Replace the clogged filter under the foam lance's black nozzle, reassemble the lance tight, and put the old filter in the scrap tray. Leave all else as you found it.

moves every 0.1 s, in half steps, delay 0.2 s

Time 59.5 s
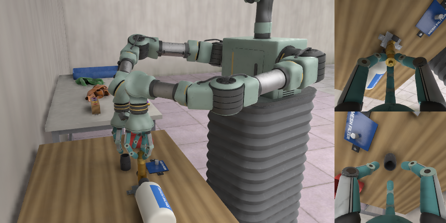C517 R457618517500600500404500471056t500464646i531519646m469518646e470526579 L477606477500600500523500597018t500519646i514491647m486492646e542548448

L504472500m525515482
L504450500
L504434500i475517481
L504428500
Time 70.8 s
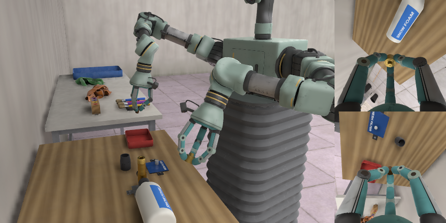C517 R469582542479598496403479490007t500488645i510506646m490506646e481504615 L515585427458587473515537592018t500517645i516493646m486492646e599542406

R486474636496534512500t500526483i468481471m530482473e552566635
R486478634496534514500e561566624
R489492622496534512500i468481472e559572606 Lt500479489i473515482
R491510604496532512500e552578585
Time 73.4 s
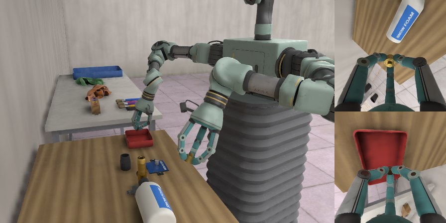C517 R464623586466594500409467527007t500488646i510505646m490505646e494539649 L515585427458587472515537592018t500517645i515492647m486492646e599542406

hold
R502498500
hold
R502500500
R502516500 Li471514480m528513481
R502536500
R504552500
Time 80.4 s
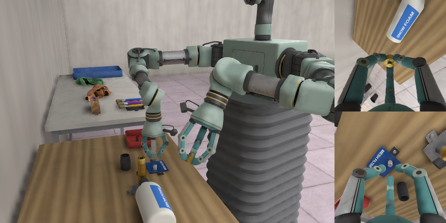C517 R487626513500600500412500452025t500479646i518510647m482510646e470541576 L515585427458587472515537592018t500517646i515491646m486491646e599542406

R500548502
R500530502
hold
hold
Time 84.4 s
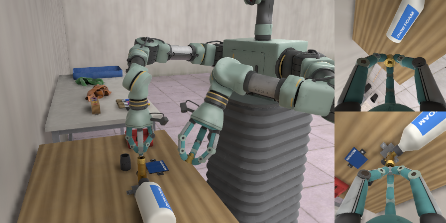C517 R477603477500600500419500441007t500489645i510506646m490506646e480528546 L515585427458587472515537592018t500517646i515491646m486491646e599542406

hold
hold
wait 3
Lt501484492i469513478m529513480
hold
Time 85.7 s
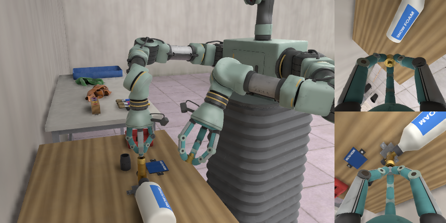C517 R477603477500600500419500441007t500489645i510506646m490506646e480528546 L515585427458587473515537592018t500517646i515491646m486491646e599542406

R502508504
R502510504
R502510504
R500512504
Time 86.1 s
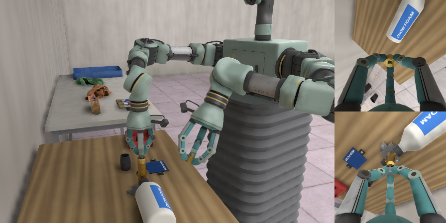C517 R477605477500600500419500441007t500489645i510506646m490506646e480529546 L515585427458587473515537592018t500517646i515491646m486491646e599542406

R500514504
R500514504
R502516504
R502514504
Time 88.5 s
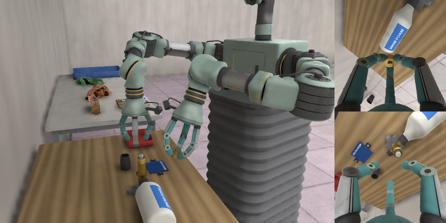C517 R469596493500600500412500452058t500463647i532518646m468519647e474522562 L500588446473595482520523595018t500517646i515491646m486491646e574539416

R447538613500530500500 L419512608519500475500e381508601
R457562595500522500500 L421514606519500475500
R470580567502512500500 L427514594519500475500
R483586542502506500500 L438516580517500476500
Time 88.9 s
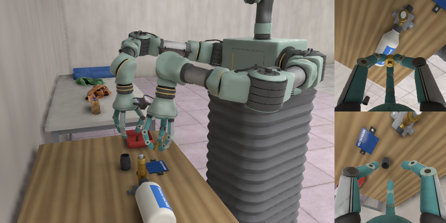C517 R460600510500600500406500466057t500463647i532518646m468519646e470525580 L488590462487599491523512597018t500517646i515491646m486491646e553540432

R493578520 L454528559
R500560508 L471542541
R504536502 L487546522
L496540510
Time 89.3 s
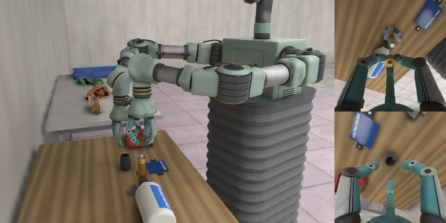C517 R456614518501600500405501470057t500463647i532518646m468519646e470533583 L478594476500600500523500597018t500517646i515491646m486491646e542540447

L502524502500500500500
hold
hold
hold
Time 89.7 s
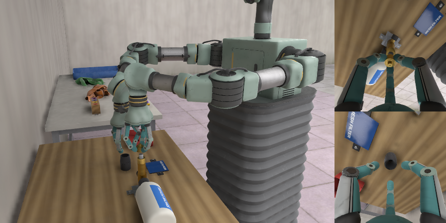C517 R457617518501600500405501470057t500463647i532518646m468519646e470535583 L476601478500600500523500597018t500517646i515491646m486491646e541544449

hold
hold
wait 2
R504496496 L506498496
L508498496
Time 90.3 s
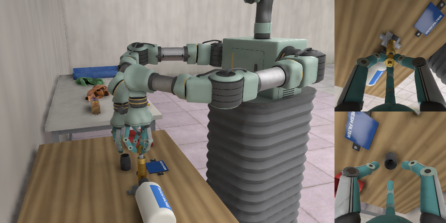C517 R456617518501600500405501470057t500463647i532518646m468519646e470535583 L476601478500600500523500597018t500517646i515491646m486491646e541544449

R504496496
L506496498
hold
hold
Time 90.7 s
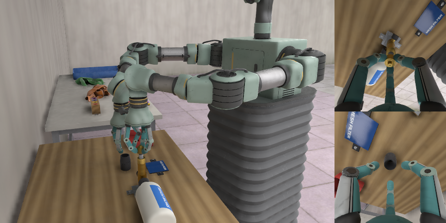C517 R457617517501600500405501470057t500463647i532518646m468519646e470535583 L477601477500600500523500597018t500517646i515491646m486491646e542544448

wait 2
L504498500
L504502500
L504504500
L504508500
L504508500
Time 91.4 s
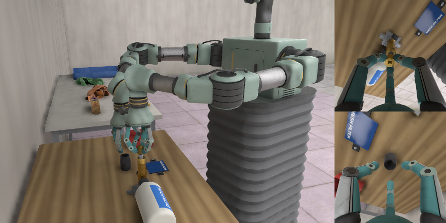C517 R457617517501600500405501470057t500463647i532518646m468519646e470535583 L477602477500600500523500597018t500517646i515491646m486491646e542544448

L504510500
L504510500
L504510500
L504510498
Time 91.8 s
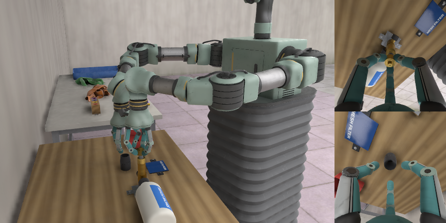C517 R457617517501600500405501470057t500463647i532518646m468519646e470535583 L477603477500600500523500597018t500517646i515491646m486491646e542546448

L504512498t501483492i470515478
L504512496t501483492m528511481
L504510496t501483491
L504510498t501483491
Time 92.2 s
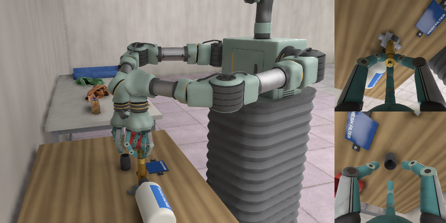C517 R457617517501600500405501470057t500463647i532518646m468519646e470535583 L477606478500600500523500597018t500517646i515492646m486492646e542547448

L504510498t501483491e500518506
L504512498t501483491
L504516498t501483491
Lt501483492m527512482
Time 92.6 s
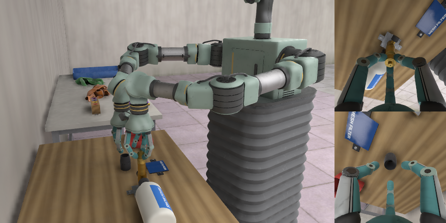C517 R457617518500600500405501470057t500463647i532518646m468519646e470535583 L477607478500600500523500597018t500518646i515492646m487491646e542549448

Lt501482491
Lt501482491
Lt501482491i470513479
Lt501482491
Lt501482491
R504506498 Lt501490496i482507491m516507492
R504526500 L504508498t500499500i498501500m502501500
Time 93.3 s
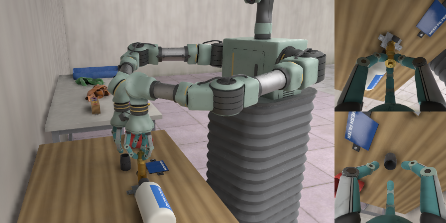C517 R457617517501600500405501470057t500463647i532518646m468519646e470535583 L477607477500600500523500597018t500518646i515493645m487491645e542549449

R504550500 L504504498500502500500t500501500i501500500m499500500
R502566500 L504500498t500502500i502499500m498499500
R502570498 L504496500t500503499i502498499m497498499
R504568500 L504496500500500500500t500507500i506496500m493496500
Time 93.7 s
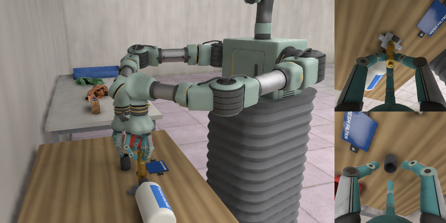C517 R457624517501600500405501470057t500463647i532518646m468519646e470539582 L477607477500600500524500597022t500520647i517492646m485491646e542549448

R504558500 L506486500t500510500i508494501m491495501
R504546502 L506466500t500507500
R504530500 L504448500t500503500
R504516500 L504438500
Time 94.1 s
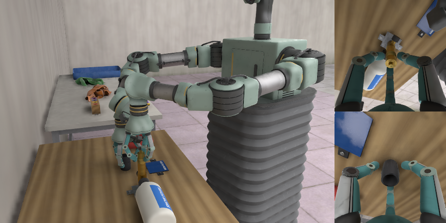C517 R457635517501600500405501470057t500463647i532518646m468519646e470546580 L477606477500600500524500597039t500530647i523487646m477486646e542548448

L504444500t500499500m499500500
L504462500
L504482500
hold
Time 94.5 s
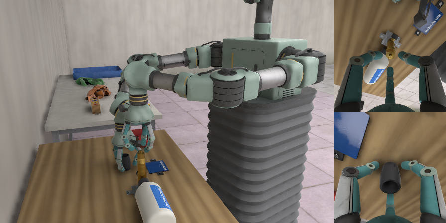C517 R457637517501600500405501470057t500463647i532518646m468519646e470548580 L477597477500600500524500597042t500529646i525486647m475485647e542542448

hold
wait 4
Rt500505500i496498500m504497500
hold
Rt500505500m504497500
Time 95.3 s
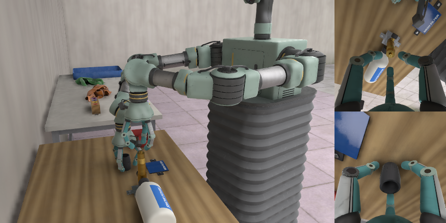C517 R457637517501600500405501470053t500466647i531517646m470517646e470548580 L477597477500600500524500597042t500529646i525486647m475486647e542542448

Rt500505500i496498500m504498500 L504498500
Rt500505500i496498500m504498500
Rt500505500m504498500
Rt500505500i496498500m504498500
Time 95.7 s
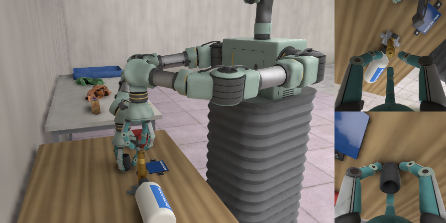C517 R457637517501600500405501470044t500471647i527515646m474515646e470548580 L477597477500600500524500597042t500529646i525486647m475486647e542542448

Rt500505500m504498500
Rt500499500i497498500m500499500
Rt500504499i496498499m505496498
Rt500514494i483490493m518489492
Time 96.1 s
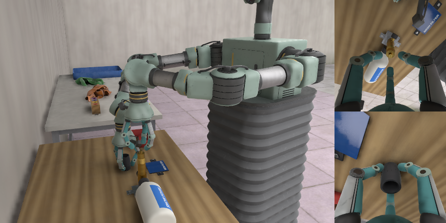C517 R457637517501600500405501470038t500474647i524514647m476514647e470548580 L477597477500600500524500597042t500529646i525486647m475486647e542542448

Rt500524489i474485485m528484484
R504486500t500520491i478487488m524486487 L510496492498498502500
R504464500 L525492475496498508500
R504434500 L543486451492500512500
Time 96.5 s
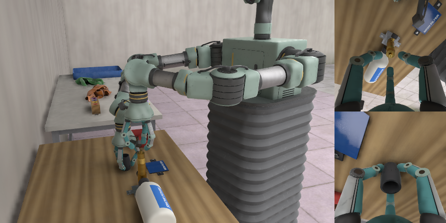C517 R457637517501600500405501470034t500476646i522513646m478513646e470548580 L477597477500600500524500597042t500529646i525486647m475486647e542542447

R504404500 L560482428490500518500e566506414
R504382498 L572480412487500522500e581504404
R504366498 L581478404485500524500e595504401
R506360492 L583478400483500526500e601502407
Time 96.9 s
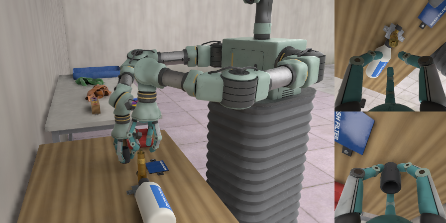C517 R457624517500600500405500470034t500476646i522513646m478513646e470539582 L485595467491599494523508597042t500529646i525486647m475486647e551542435

R512360482t500520491i477486487m524485486 L585476400483500526500e610502411
R519374469500494500500t500522489i474485484m527483483 L585478400483500526500e612502421
R527396451500484500500t500525487i471483482m530482481 L585478400483500524500e620504427
R534422437500470500500t500526486i470483480m531481479 L581480402483500524500
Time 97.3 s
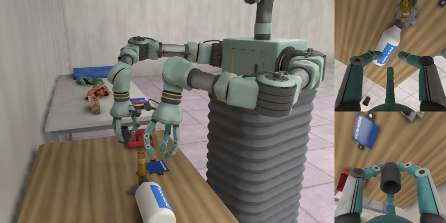C517 R459599514500600500405500469034t500476646i522513646m478513646e470525583 L500591448474595484521522595042t500529646i525486647m475486647e570542419

R540444425500460500500i470482481 L577480408483500522500
R546466417500454500500 L568482418485500522500
R549480409500452500500t500521490i476485486m526484485 L558484432488500518500
R553490403500452500500t500518492i479487489m523486488 L543486451492500514500
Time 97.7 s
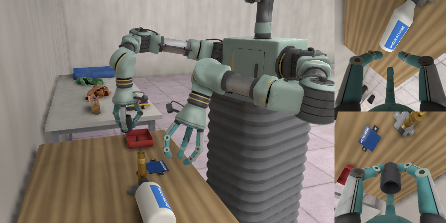C517 R465590501500600500414500448034t500477646i522513646m478513646e473518572 L511588432462589475517533593042t500529646i525486647m475486647e590542409

R553496399500452500500 L525492473
R551500407500456500500
R542502423498460500500
R530510445498468500500
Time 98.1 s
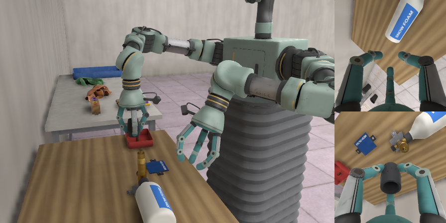C517 R473590486500600501429501429034t500476646i522513646m478513646e477518556 L516587427458587473515536592042t500529646i525486647m475486647e600543406

R521528461498480500500
R517540476
R510546488
R504536496
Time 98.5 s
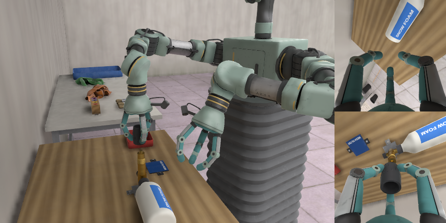C517 R477595477501600500440501420034t500476646i522513646m478513646e480521547 L515587427458587473515536592042t500529646i525486647m475486647e600542406

hold
hold
R502498504
hold
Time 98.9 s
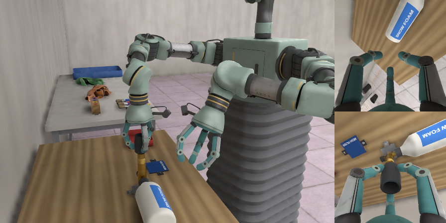C517 R477599477500600500440500420034t500476646i522513646m478513646e480524546 L515587427458587473515536592042t500529646i525486647m475486647e600542406

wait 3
R500498504 L500496504
R500498508 L498496506
hold
hold
R500496504
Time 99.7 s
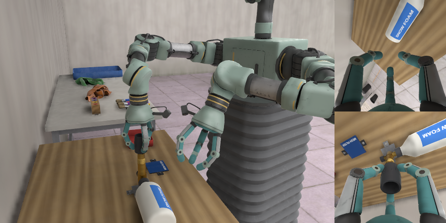C517 R477599477500600500440500420034t500476646i522513646m478513646e480524546 L515587427458587473515536592042t500529646i525486647m475486647e600542406

hold
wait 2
R502498504500498500500
R502500506500496500500
R504504506500494500500
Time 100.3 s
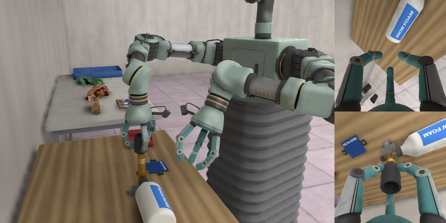C517 R477599477500600500440500420034t500476646i522513646m478513646e480524546 L515587427458587473515536592042t500529646i525486647m475486647e599542406

R504508506500492500500
R502510504500492500500
R502510504500492500500
R502512502500492500500
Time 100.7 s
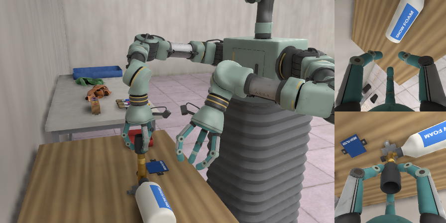C517 R477600478500600500443500418034t500476646i522513646m478513646e480525547 L515587427458587473515536592042t500529646i525486647m475486647e599542406

R502512504500492500500
R502512504500492500500
R500510504498492502500
R500510504498492502500
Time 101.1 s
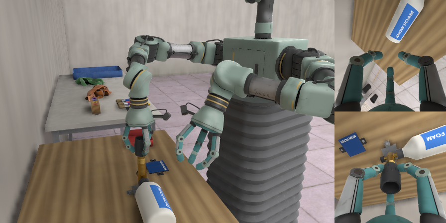C517 R477602477501600501447501415034t500476646i522513646m478513646e480526546 L515587427458587473515536592042t500529646i525486647m475486647e599542406

R500510504500492500500e506498490
R502510504500494500500e508492486
R502510502e508494486
R502510502e504504490
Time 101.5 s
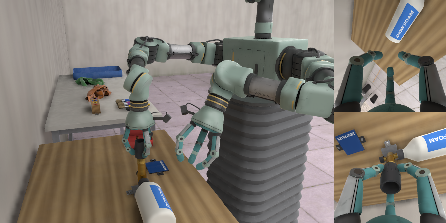C517 R477605478500600500451500413034t500476646i522513646m478513646e480526546 L515587427458587473515536592042t500529646i525486647m475486647e599543406

R500510504e502508494
R502506504
R502504504t500519491i478485487m525485486
Rt500522489i475484484m528484483
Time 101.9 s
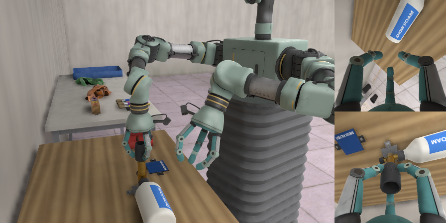C517 R477606478500600500452500412034t500476646i522513646m478513646e480525545 L515587427458587473515536592042t500529646i525486647m475486647e599543406

Rt500524488i472482482m530482480
Rt500525487i471482481m531481479
hold
R502504504500510500500t500530483i465479475m536478473
R502504502500548500500t500534479i461477469m540476467
R502504502500592500500i461476468
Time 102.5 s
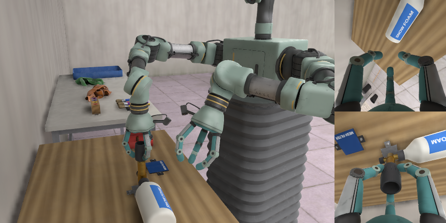C517 R477607478500600500449500414033t500477646i522513645m478513646e481525545 L515587427458587473515536592042t500529646i525486647m475486647e599543406

R502502502500624500500m540475466
R502502502500638500500i460477467
R502502502500642500500
R502502502500644500500
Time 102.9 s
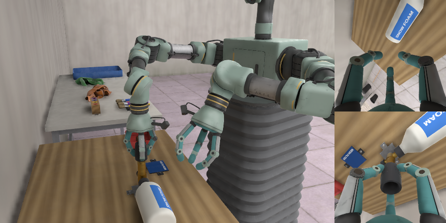C517 R477607477500600500407500464033t500477646i522512645m479513646e480526545 L515587427458587473515536592042t500529646i525486647m475486647e599543406

R502502502500642500500
R500502502500642500500
R500502502500642500500
R500502502500644500500
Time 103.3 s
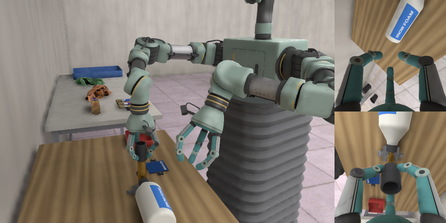C517 R477607477500600500406500534033t500477646i522513645m478513646e480528545 L515587427458587473515536592042t500529646i525486647m475486647e599543406

R500502504500644500500
R500502504500644500500
R500502504500642500500
R500502504500642500500
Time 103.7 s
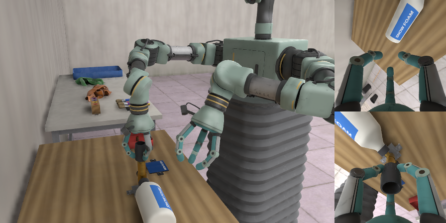C517 R477607477500600500460500592033t500477646i522513645m479513646e480529546 L515587427458587473515536592042t500529646i525486647m475486647e599543406

R500502504500642500500e498524500
R500502504500642500500
R500502506502642500500
R500502506502644500500
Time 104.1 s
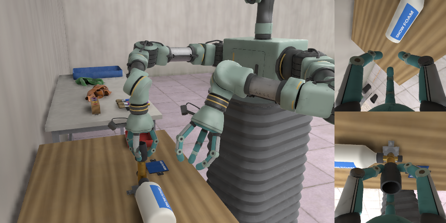C517 R477607477500600500548500588033t500477646i522513645m479513646e479532546 L515587427458587473515536592042t500529646i525486647m475486647e599543406

R500502506502644500500
R502502506500644500500
R502502506500642500500
R502502506500642500500
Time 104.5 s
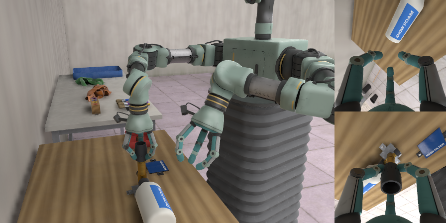C517 R477607477500600500594500535033t500477646i522513645m479513646e479534547 L515587427458587473515536592042t500529646i525486647m475486647e599543406

R502502506500642500500
R502502506500642500500e500534500 Le494502502
R502502506500644500500
R504502504500644498500
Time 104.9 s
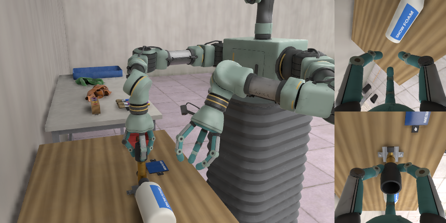C517 R477607477500600500590500456033t500477646i522513645m479513646e478537548 L515587427458587473515536592042t500529646i525486647m475486647e599543406

R504502504500644498500
R504502504500642498500
R504502504500642500500
R504502504500638500500
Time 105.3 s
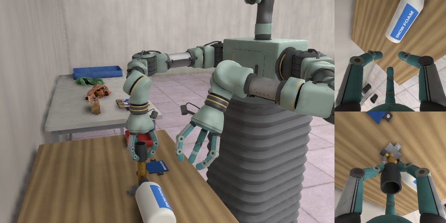C517 R477607478500600500530500404033t500477646i522513645m479513646e478542548 L515587427458587473515536592042t500529646i525486647m475486647e599543406

R504502502500618500500e508554494
R504500502500598500500e518592491
R502500502500582500500
R502502502500570500500
